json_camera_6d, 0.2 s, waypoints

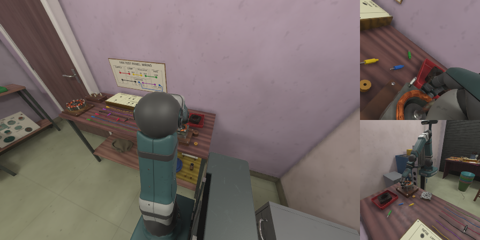R 9 54 830, -12 74 66, 34 -60 73, 80, tips 15 0 125, 21 95 126, 4 96 125. Base. Head -72 39. Camera 650, 0 -78 -63
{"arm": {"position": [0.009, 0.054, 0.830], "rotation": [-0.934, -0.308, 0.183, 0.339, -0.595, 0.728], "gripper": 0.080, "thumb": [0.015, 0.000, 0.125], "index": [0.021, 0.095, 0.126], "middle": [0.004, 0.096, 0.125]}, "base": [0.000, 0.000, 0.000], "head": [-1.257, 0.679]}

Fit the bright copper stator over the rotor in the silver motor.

{"arm": {"position": [0.009, 0.057, 0.832], "rotation": [-0.933, -0.309, 0.184, 0.341, -0.595, 0.728], "gripper": 0.065, "thumb": [0.017, 0.033, 0.123], "index": [0.020, 0.071, 0.127], "middle": [0.004, 0.086, 0.125]}, "base": [0.000, 0.000, 0.000], "head": [-1.257, 0.679]}
